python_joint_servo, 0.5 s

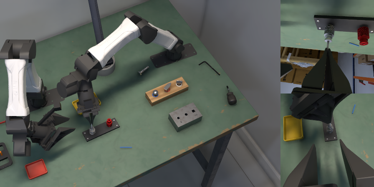R joints -23 2 127 73 46 50, 271 -234 111, 3 75 -66, 99 8 13, 50. L joints 72 41 63 58 125 58, 273 -154 78, 63 -8 -78, 14 99 1, 3. Camera 1121 -380 1582, -49 25 -83, 41 91 3
right.servo_j([-0.402, 0.040, 2.216, 1.268, 0.795, 0.877])
right.gripper.move(0.050)
left.servo_j([1.265, 0.707, 1.094, 1.013, 2.180, 1.017])
left.gripper.move(0.003)

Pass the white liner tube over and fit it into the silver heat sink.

left.servo_j([1.268, 0.707, 1.162, 0.943, 2.188, 1.018])
left.gripper.move(0.000)
